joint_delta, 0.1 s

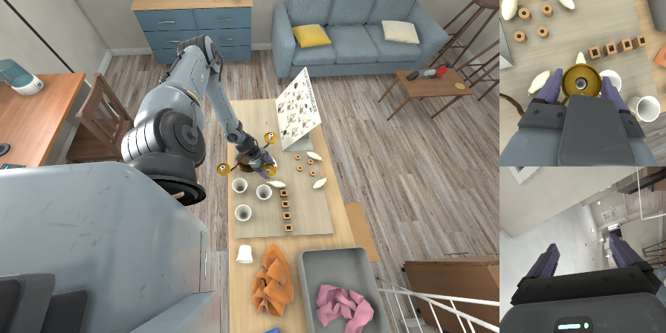R joints -20 138 -18 126 57 -50 26, 579 -395 1561, 98 -5 18, 18 24 -95, 94. L joints 31 83 -106 100 19 -1 64, 295 451 968, 54 -27 -80, -45 -89 -1, 74. Torso joints 691. Base. Head 85 63. Camera 165 62 1803, 4 44 -89, 100 -9 0

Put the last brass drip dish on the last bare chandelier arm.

R497499501500503500497500 L539488448488514500507490 T501 B500500500 E500500
